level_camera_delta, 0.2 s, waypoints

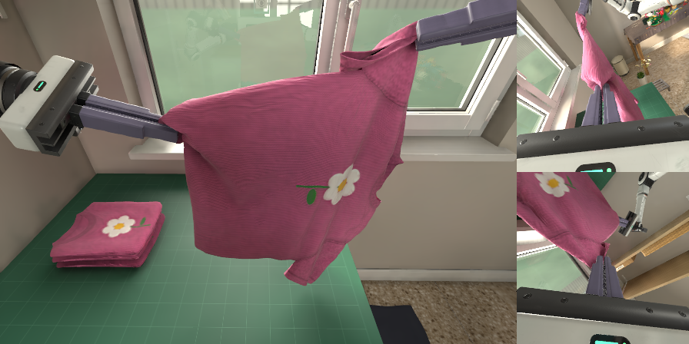R 195 28 316, -91 27 30, -40 -71 -58, 3. L -128 150 321, 94 32 11, -2 37 -93, 4. Base. Head 0 35. Camera 1321, 0 57 82, 100 0 0

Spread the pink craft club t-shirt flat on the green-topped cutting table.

R513508501500504500497 L495490501503500499496 B500500500 E500499
